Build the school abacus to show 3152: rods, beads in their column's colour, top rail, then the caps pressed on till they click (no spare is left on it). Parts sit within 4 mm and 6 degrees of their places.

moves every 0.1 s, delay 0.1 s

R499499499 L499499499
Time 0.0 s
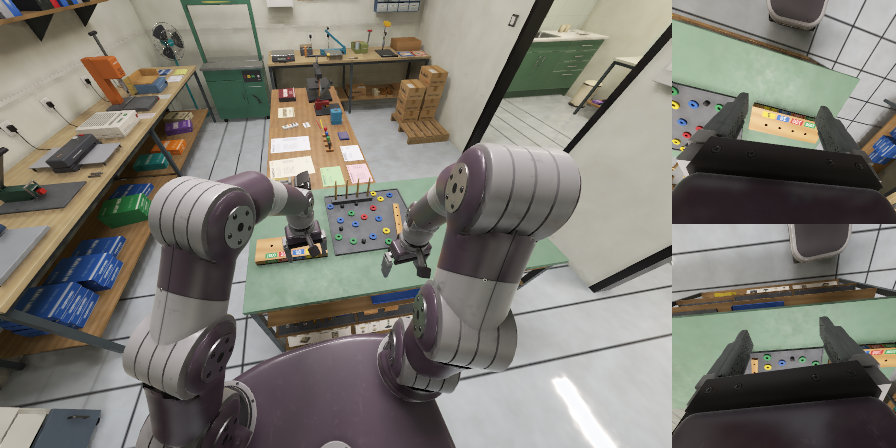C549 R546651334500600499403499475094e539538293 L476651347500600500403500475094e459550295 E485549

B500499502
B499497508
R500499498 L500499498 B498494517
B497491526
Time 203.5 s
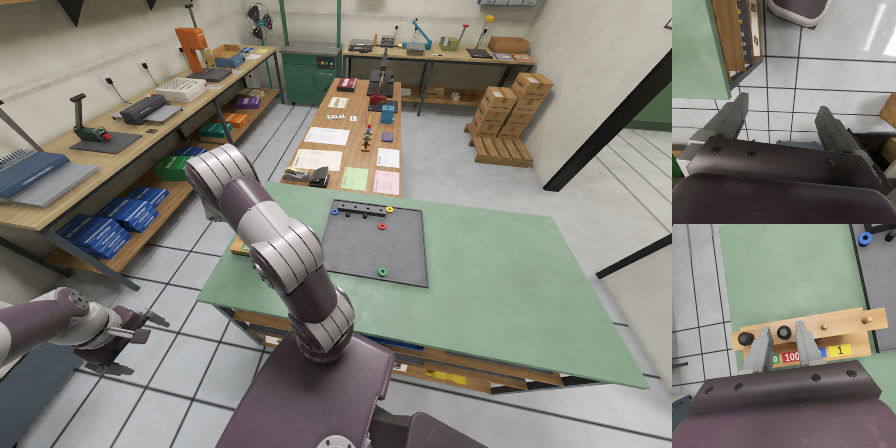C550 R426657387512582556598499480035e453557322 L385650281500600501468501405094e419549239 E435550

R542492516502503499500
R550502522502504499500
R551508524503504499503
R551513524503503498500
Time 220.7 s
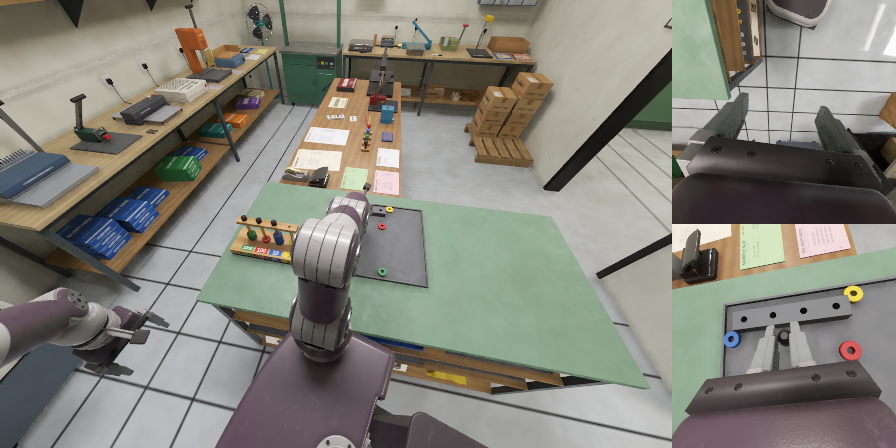C550 R522679422510571569599501485020e504594332 L385650281500600501468501405094e418549239 E435550

R458475474487501502500
R458476473488501502500
R457476472490501502500
R457478471493501502500
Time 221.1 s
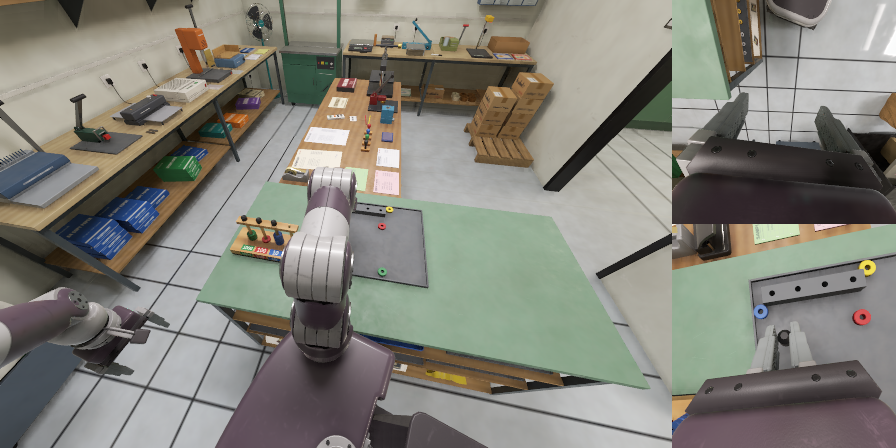C550 R505669411509582557599500484020e496573331 L385650281500600501468501405094e418549239 E435550

R457479471495501501500
R457481471498501500500
R457482471501501500500
R457484471505500499500e486497464 Le500500500
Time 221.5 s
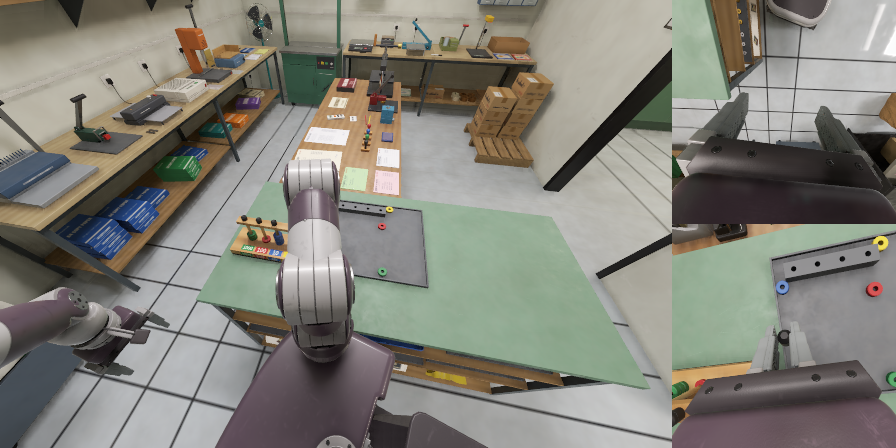C550 R487660400510584553598500482020e488562322 L385650281500600501468501405094e419549239 E435550

R457486470507501499500e487494470
R457487471510501498500e485489479
R456487472512501498500e483487486
R456489473513500499500e480490490 Le500500499
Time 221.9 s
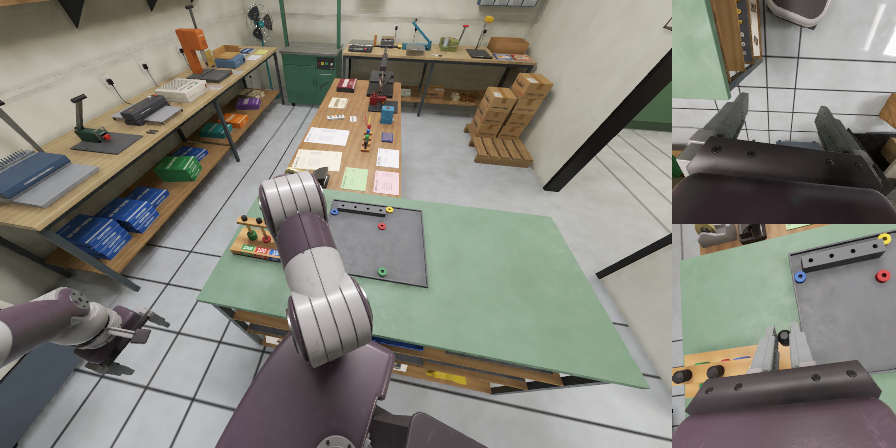C550 R469654388514577563598498480020e482560309 L385650281500600501468501405094e418549239 E435550

R459492474513500499500e478496493
R470501480510500499500e479501500 Le499500501
R482508488506500500500e482505504
R492507495e490505504
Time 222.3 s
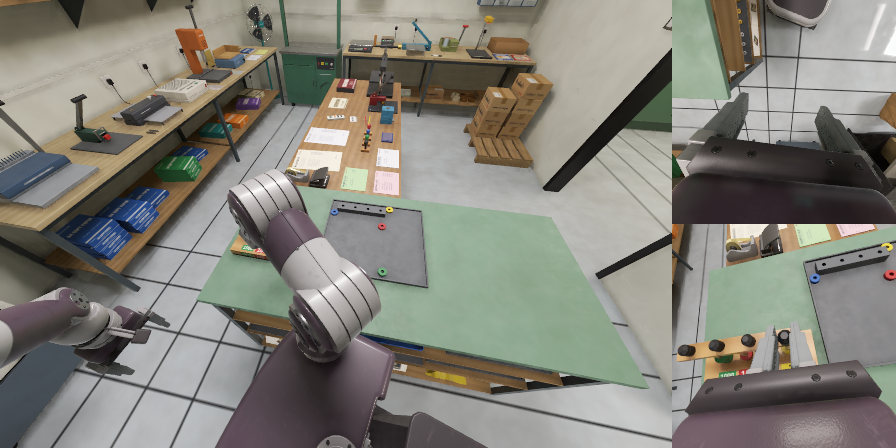C550 R455653379516566574598499480020e473558306 L385651281500600501468501405094e419549239 E435550

R498502498e497502501
Re499500500
hold
hold
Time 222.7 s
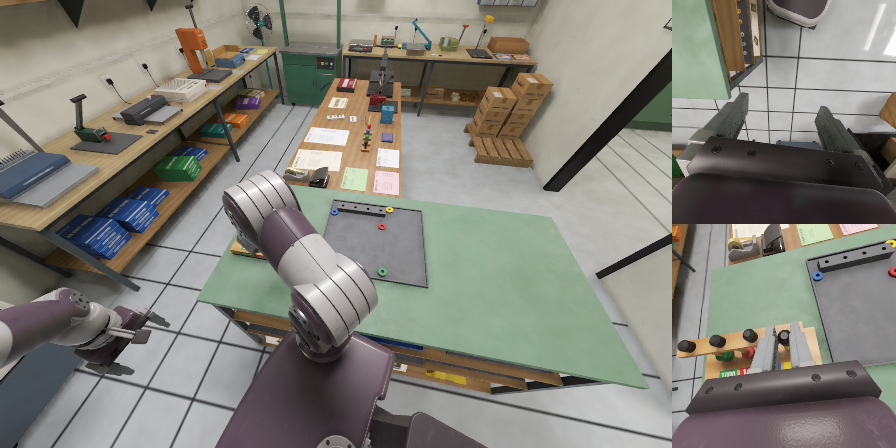C550 R454655379515565575598500480020e471559307 L385651281500600501468501405094e419549239 E435550

R501499503
R502500507e497500507 Le500501500
R502501509e496500509
R502501508e497500508
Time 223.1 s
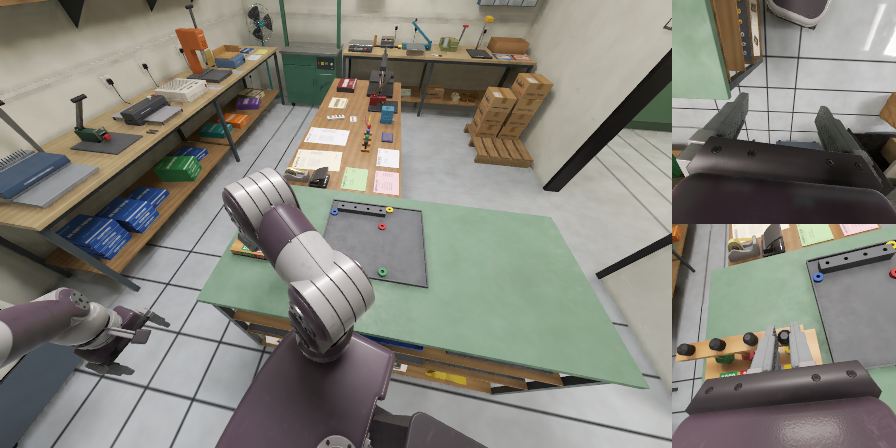C550 R454655381516565574598500480020e471559309 L385651281500600501468501405094e419549239 E435550

R502501506500500500500e497500507 Le499500501
R502502503e497501506
R501503500e496501506 Le500501500
R500503499e496502504
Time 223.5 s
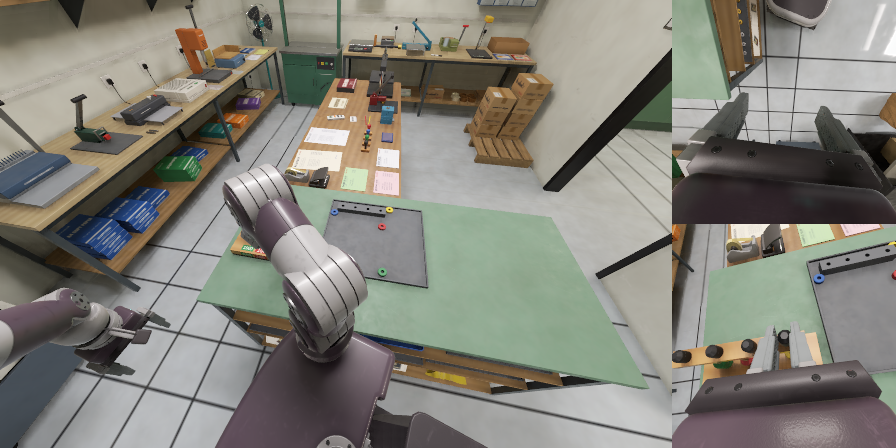C550 R455657383516565574598500480020e469560312 L385651281500600501468501405094e418549239 E435550

R500504498e497503503
R501504499e498503503
R501502499
hold
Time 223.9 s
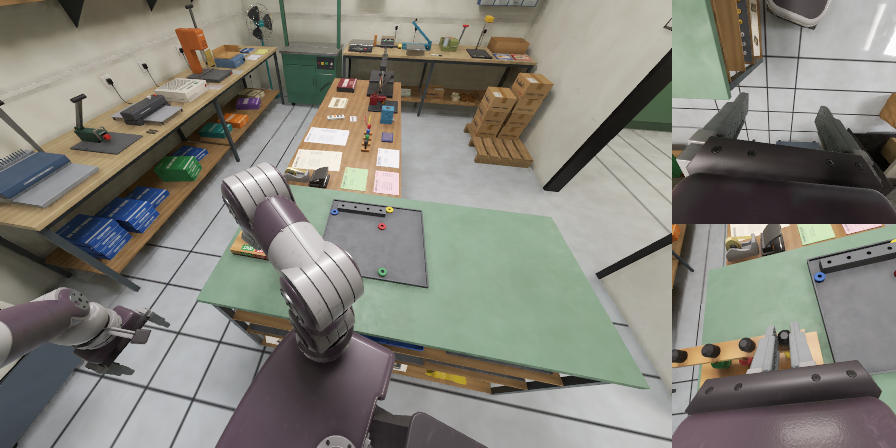C550 R455659383516565574598500480020e468560313 L385650281500600501468501405094e419549239 E435550

hold
hold
hold
R501499498
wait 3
R501501499
R501504499
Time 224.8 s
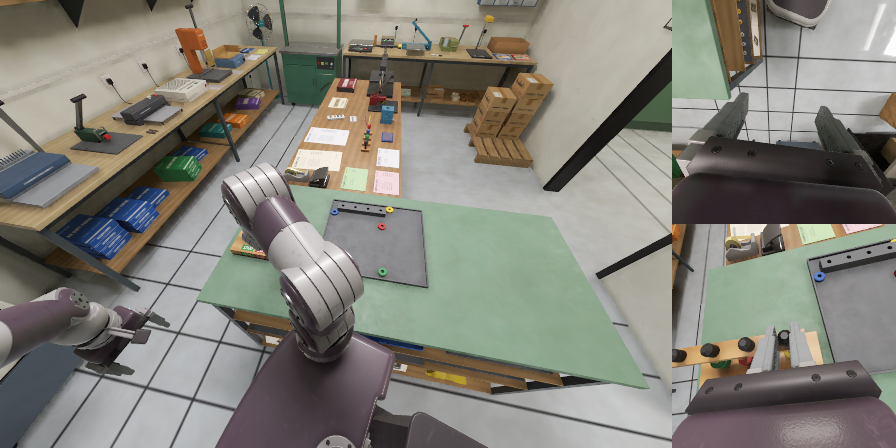C550 R455659383516565574598500480020e468560313 L385651281500600501468501405094e419549239 E435550

R500506499
R500508498
R501510498
R502512498
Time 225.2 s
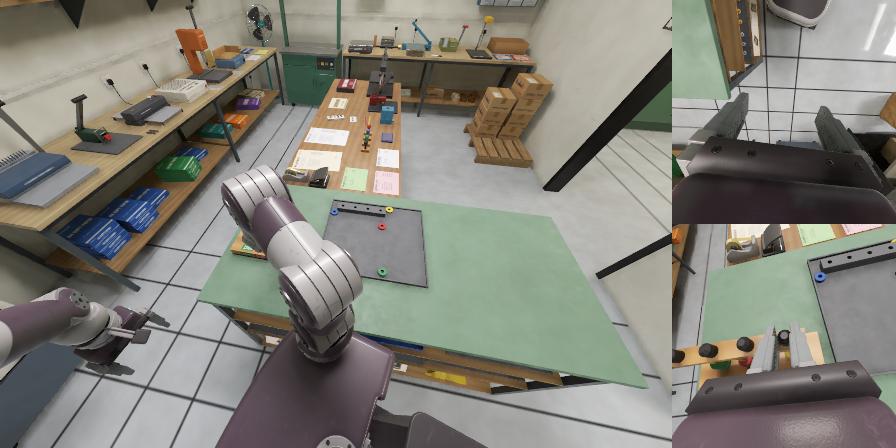C550 R454660384516564575598500479020e467562315 L385651281500600501468501405094e418549240 E435550

R502512499
hold
hold
hold
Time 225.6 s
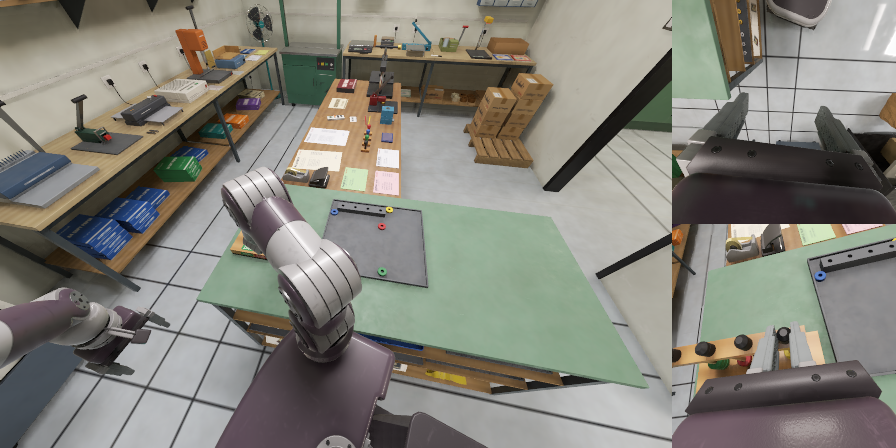C550 R454661384516563576598500479020e466563315 L385651281500600501468501405094e418549240 E435550

R502503499
R502499499
R501495499
R501492499
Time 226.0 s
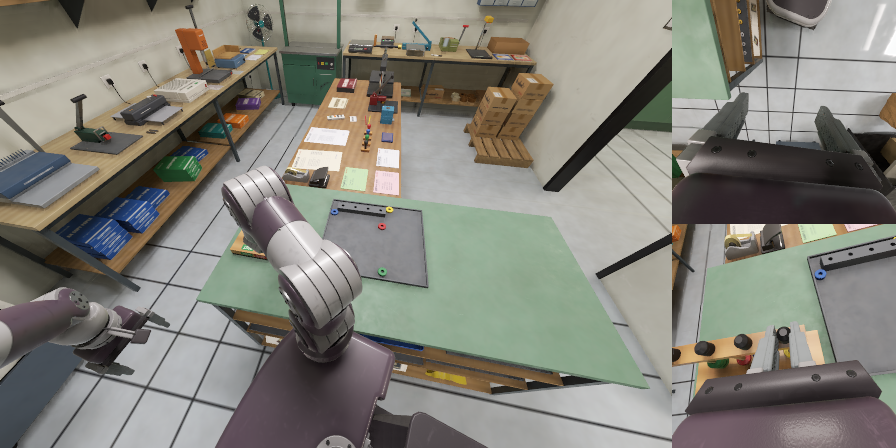C550 R455661383515565574598500480019e467562314 L385651281500600501468501405094e419549239 E435550

hold
hold
hold
hold
R501502499
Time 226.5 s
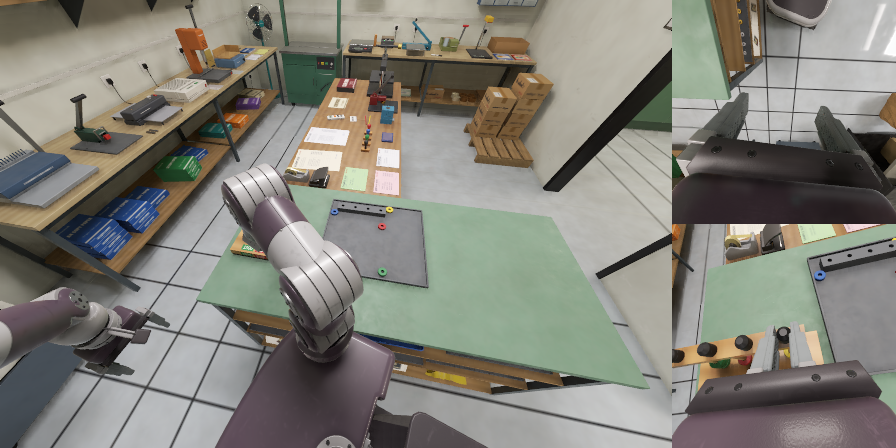C550 R455660383515565574598500480019e468561314 L385650281500600501468501405094e419549239 E435550

R501505499500500500514
hold
hold
R500499498
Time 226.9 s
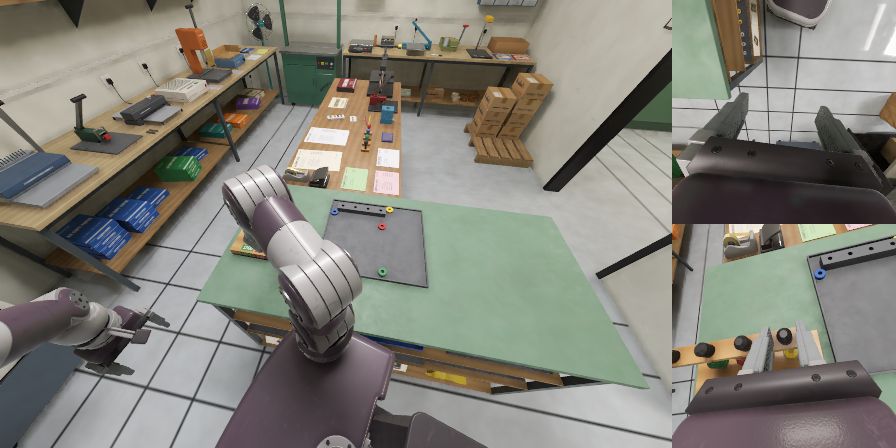C550 R455661383516565574598500480033e467562314 L385650281500600501468501405094e419549239 E435550

R500498498
R500492495
R499483490500500500506
R497474482e503477486 Le500501500
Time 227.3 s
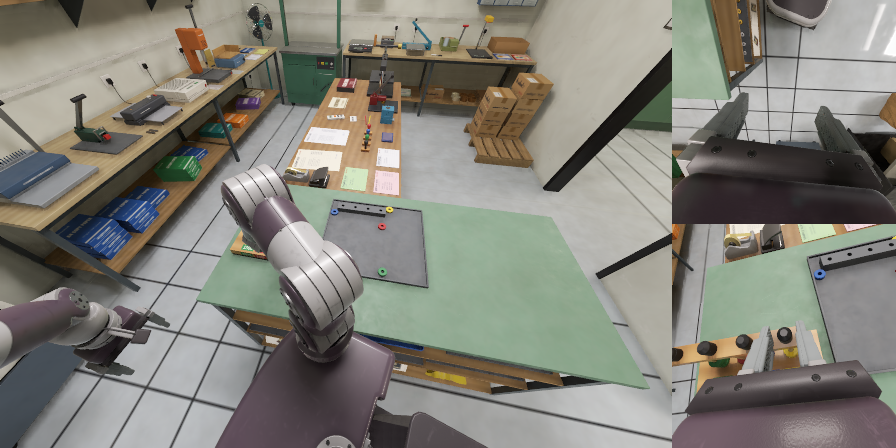C550 R455659382515565574598500480033e468561313 L385651281500600501468501405094e419549239 E435550

R495468474500500500516e503470482 Le500501500
R494468466e503470479 Le500501500
R493473464500500500506e503473478 Le501500500
R495481470e503482483
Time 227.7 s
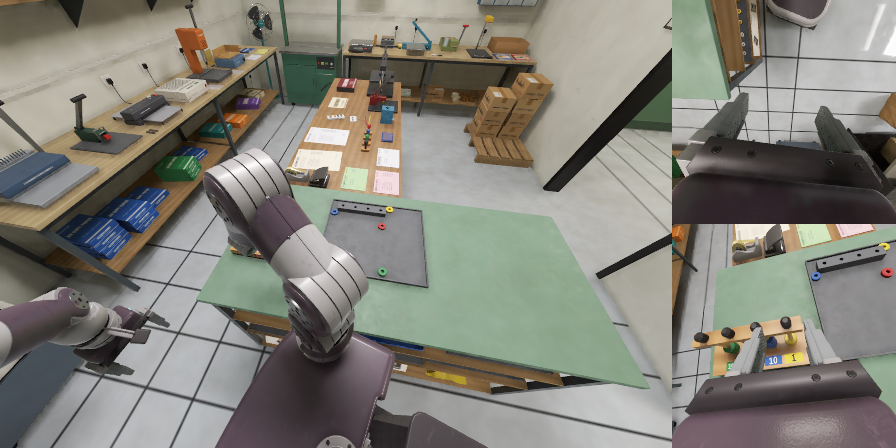C550 R452646371515565574598500480060e469550306 L385650281500600501468501405094e419549239 E435550

R497487479e501488489 Le499500501
R499493488
hold
hold
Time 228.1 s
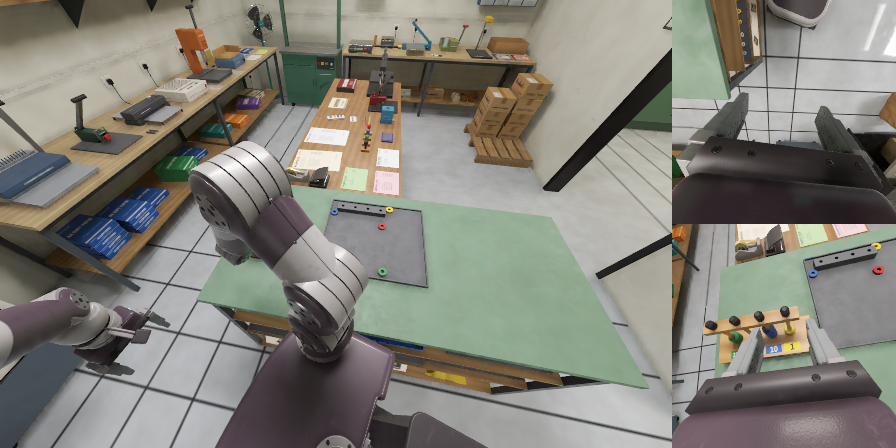C550 R451642364515565574598500480060e471544300 L385651281500600501468501405094e419550239 E435550

hold
hold
hold
hold
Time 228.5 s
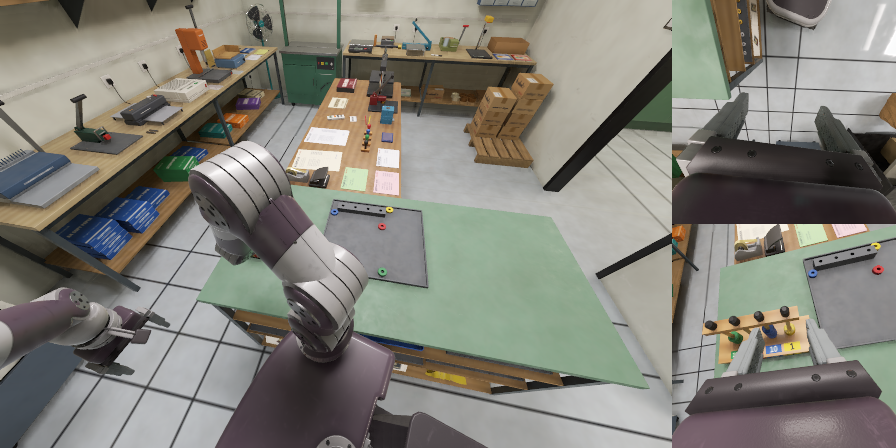C550 R451642364515565574598500480060e470544300 L385651281500600501468501405094e419549239 E435550

hold
hold
hold
hold
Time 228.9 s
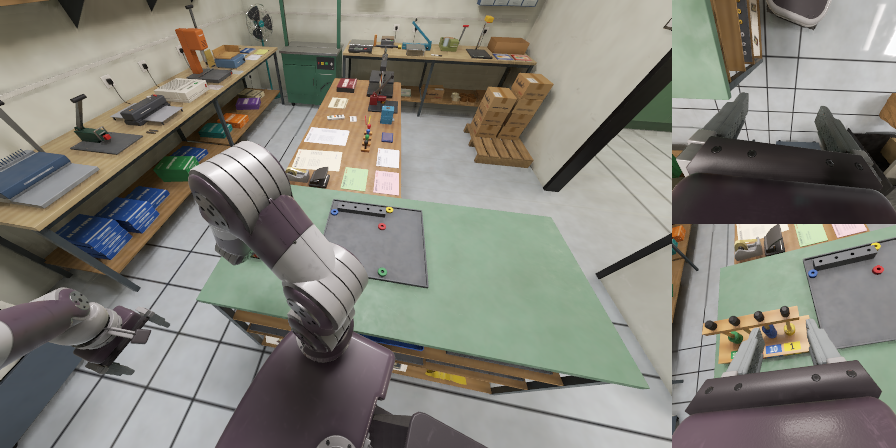C550 R451642364515565574598500480060e470544300 L385651281500600501468501405094e419549239 E435550

done
